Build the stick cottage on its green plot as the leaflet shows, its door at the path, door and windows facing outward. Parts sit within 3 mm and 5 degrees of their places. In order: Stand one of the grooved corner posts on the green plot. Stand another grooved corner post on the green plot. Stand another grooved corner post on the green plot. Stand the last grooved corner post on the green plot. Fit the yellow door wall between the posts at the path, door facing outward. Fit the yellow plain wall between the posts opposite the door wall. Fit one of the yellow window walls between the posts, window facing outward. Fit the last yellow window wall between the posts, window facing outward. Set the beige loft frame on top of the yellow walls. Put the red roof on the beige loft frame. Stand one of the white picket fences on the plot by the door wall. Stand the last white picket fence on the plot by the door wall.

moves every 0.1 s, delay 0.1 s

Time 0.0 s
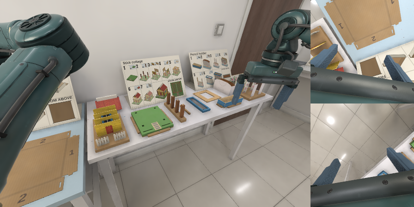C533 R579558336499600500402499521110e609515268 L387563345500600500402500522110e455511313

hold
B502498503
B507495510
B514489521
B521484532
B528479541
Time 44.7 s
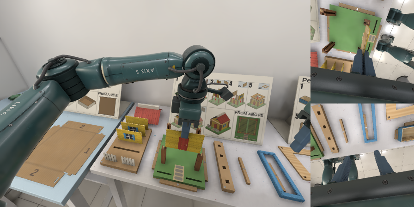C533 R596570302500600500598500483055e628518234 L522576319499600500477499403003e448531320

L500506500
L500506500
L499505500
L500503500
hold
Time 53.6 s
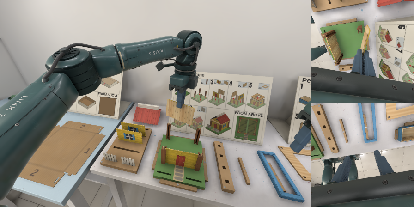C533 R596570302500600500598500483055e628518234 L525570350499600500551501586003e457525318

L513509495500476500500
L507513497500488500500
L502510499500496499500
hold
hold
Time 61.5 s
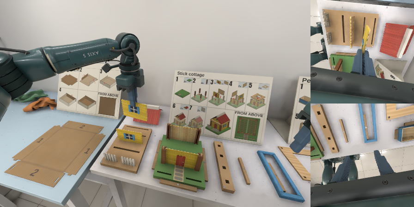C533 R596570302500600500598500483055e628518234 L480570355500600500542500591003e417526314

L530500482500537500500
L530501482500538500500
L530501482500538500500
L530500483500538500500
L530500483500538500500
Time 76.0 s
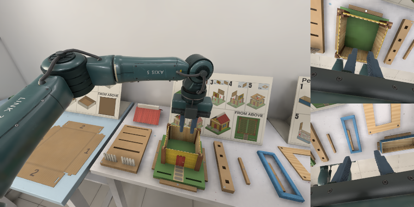C533 R622568310499600500598501482055e629521235 L524582331500600501597500477024e449527319

R556495516 L436492504
R555495516 L437492505
R552499515 L440493505
R548503514 L445493504
R536518511 L444492504
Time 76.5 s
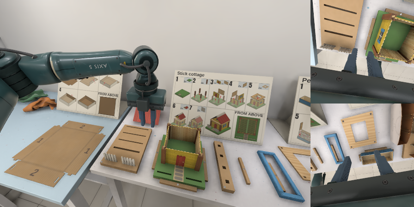C533 R650566318500600500599500483055e625521248 L491577334500600500597500477024e418526314

R522538508 L440492504
R511553504 L438492504
R504557502 L439492504e461505470
R501557501 L448493504
R500555500 L460495503
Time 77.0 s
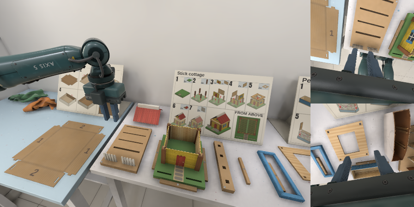C533 R661586322500600500599500483055e624530256 L460573336500600500597500477024e394530300

R500547500 L477497502
R500535500 L491498501
R500520500
L500500500
hold
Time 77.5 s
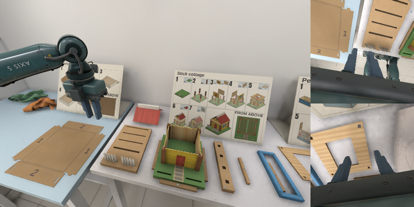C533 R661608322500600500599500483055e625539257 L448571336500600499597500477024e388532294

hold
R500501501
R499506501
R499512500500500501500
R499514500
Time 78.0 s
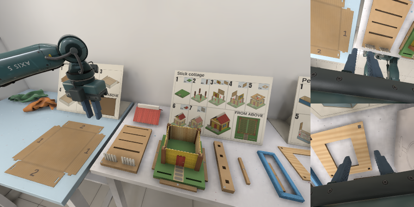C533 R661609322500600500599500483055e625540257 L448571336500600499597500477024e388532294

R499513500
R499508500
hold
hold
hold
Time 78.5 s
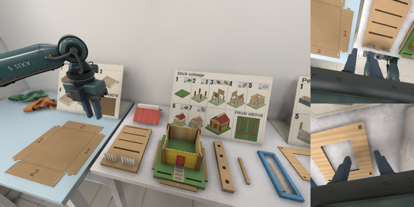C533 R661614322499600500599501483055e625542258 L448571336500600499597500477024e388532294

R500501500
R500504500
R500506500
R500506500501500501500
R500505499
R500505499500501500500
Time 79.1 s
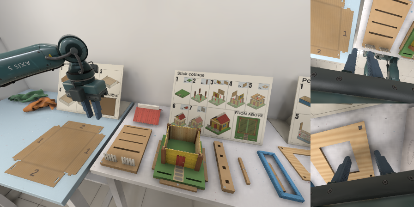C533 R661616322499600501599501483055e625543258 L448571336500600499597500477024e388532294

R500504500
hold
R500501500
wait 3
R500500500500500500465
hold
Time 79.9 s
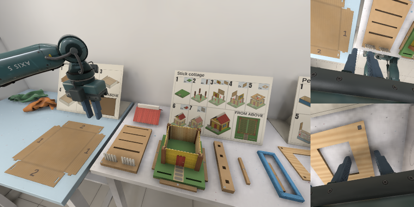C533 R661617322499600501598501482055e625544258 L448571336500600499597500477024e388532294

hold
hold
hold
hold
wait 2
R500488500
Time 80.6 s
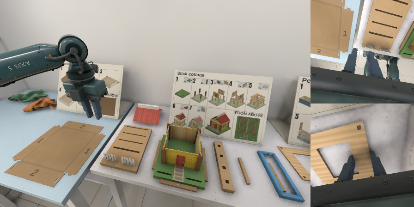C533 R661617322499600501598501482036e625544258 L448571336500600499597500477024e388532294

R500476500
R500464500
R500459500
R500456500
R500455500
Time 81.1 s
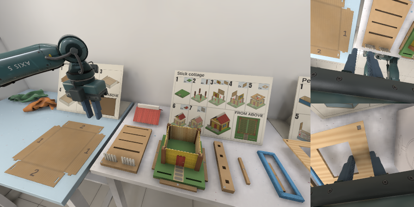C533 R661604322499600501598501483036e626538256 L448571336500600499597500477024e388532294

R500455500
R499456500
R499455500
R495457501
R480470502
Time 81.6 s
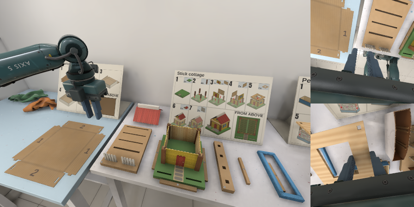C533 R661580322499600501598501483036e624529256 L448571336500600499597500477024e388532294

R462483503e504485484
R450497504e505489480
R443504505500501500500
R440508505
R439507505500501501500
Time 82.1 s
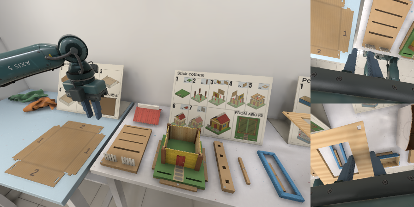C533 R641572323500600500598500482036e625523249 L448571336500600499597500477024e388532294

R440507505
R439507505e495494507
R440508506500501501500e492492511
R440507505e490492515
R440508505e488494518
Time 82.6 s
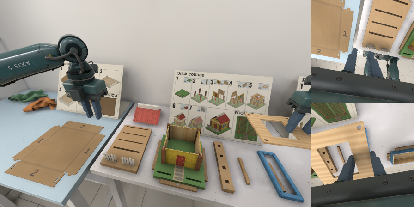C533 R609576325500600500598500481036e624520251 L448571336500600499597500477024e388532294

R441507505e485493521
R441507505e482492523
R440507505500501500500
R440507505
R441507505
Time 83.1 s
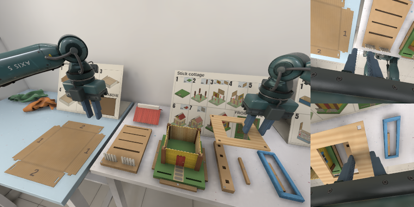C533 R577580328500600500598500480036e615516263 L448571336500600499597500477024e388532294

R441507505500501501500
R442507505e467495527
R447507505
R455508504
R470512503
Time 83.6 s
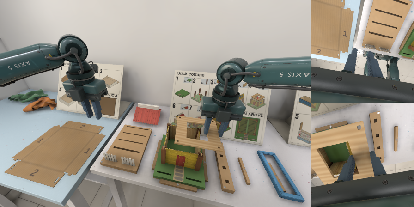C533 R546584330500600499598500478036e598514277 L448571336500600499597500477024e388532294

R485514501
R496509501
R499503500
hold
hold
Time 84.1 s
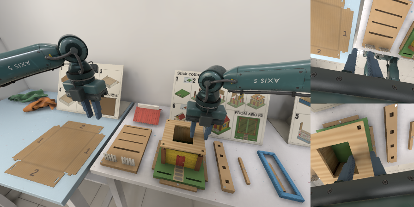C533 R538589331500600499598500478036e593516282 L448571336500600499597500477024e388532294

R501500500
R501502500500501500500
R500505500
R500506500
R500506500
R500505500
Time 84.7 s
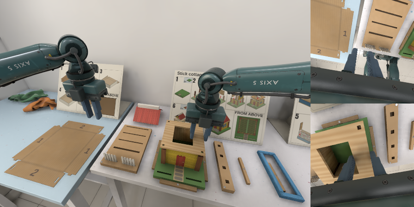C533 R538590331500600499597500477036e593516282 L448571336500600499597500477024e388532294

R500506500
R500506500
hold
R500502499500500500500
hold
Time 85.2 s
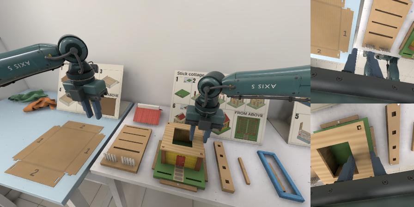C533 R538593331499600500597501477036e593518283 L448571336500600500597500477024e388532294

hold
R500500500
hold
hold
hold
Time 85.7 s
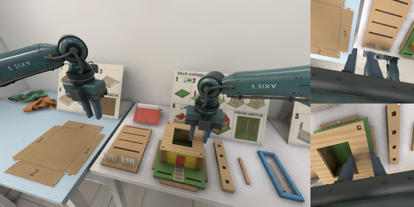C533 R538593330499600500597500477036e593517283 L448571336500600499597500477024e388532294

R500500500500500500519
hold
hold
hold
hold
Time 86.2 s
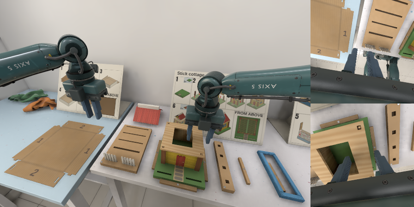C533 R538593331499600500597500477055e593517283 L448571336500600499597500477024e388532294

hold
R500490500
R501480499
R506469496
R512465490
R523466481
